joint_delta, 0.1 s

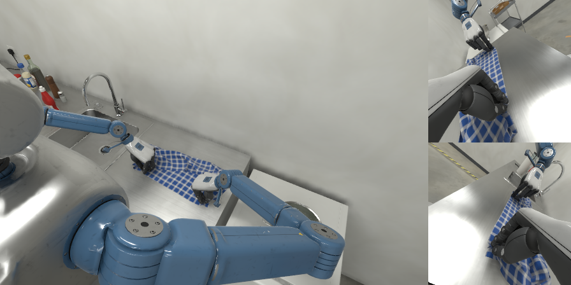R joints 55 51 -92 105 86 -37 -44, 543 -137 82, 1 1 -100, 4 100 1, 0, tips 21 53 177, 34 66 177, 7 66 176, -14 58 83, -30 58 75. L joints 53 58 -89 102 96 -39 -56, 558 230 82, 0 0 -100, -9 100 0, 0, tips 20 -53 177, 34 -68 177, 8 -70 177, -14 -61 79, -31 -60 72. Torso joints 640. Camera -10 -437 1149, 63 29 -72, 45 -89 3

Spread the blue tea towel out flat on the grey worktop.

R508508500516501497509500t504536485i495487495m500488493r500501497l500501497 L507511506518501491509500t505464485i494514494m499515491r500500500l501500500
